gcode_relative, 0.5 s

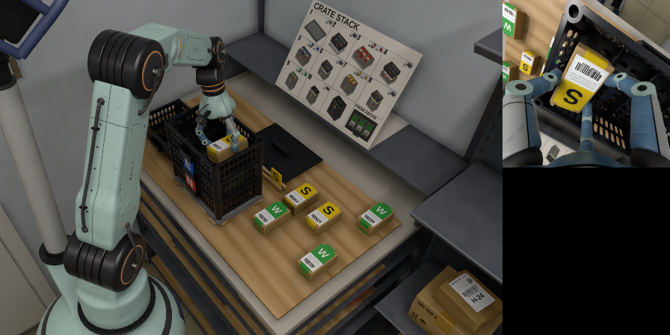R 408 193 248, 0 -22 -98, -2 98 -22, 63, tips 0 -47 147, 30 20 146, -30 19 146. Base. Camera -100 -584 1091, 43 55 -71, 79 -61 0

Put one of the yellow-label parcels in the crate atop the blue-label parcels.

G91 G1 X0.0 Y-0.4 Z-23.4 A0.0 B0.0 C0.0 S47.8
